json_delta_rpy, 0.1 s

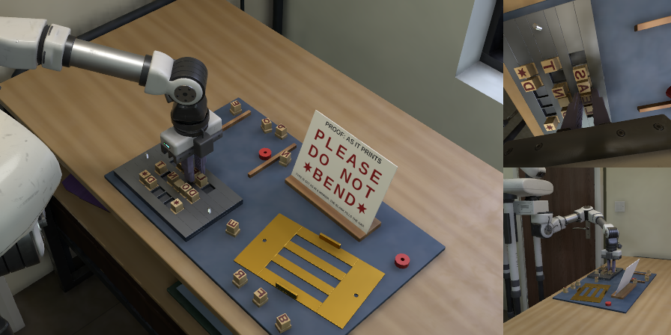R 661 19 41, -1 0 -100, 98 -20 -1, 16. Base. Camera -46 -636 1036, 56 41 -72, 59 -81 0

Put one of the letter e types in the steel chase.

{"arm": {"grip": 0.27}}
